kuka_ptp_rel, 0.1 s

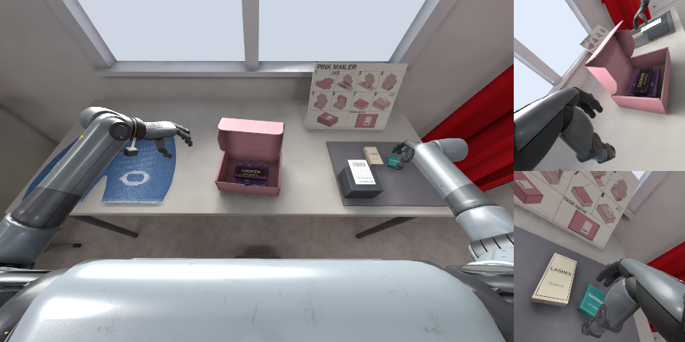R joints 10 59 -15 69 48 -40 22, 563 -621 52, 2 -1 -100, 93 -38 2, 76, tips 16 1 124, 28 93 125, 6 93 124, -17 93 121. L joints 1 58 -3 120 74 -64 -19, 512 284 184, 6 -6 -100, -69 72 -8, 64, tips 17 -7 124, 27 -87 125, 6 -87 125, -16 -87 121. Torso joints 668. Base. Camera 119 0 668, 52 0 -85, 0 -100 0

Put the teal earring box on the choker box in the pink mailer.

R: PTP_REL {A1 0.28, A2 -0.23, A3 -0.05, A4 -0.30, A5 -0.53, A6 -0.16, A7 0.61}
L: GRIP(64.2)
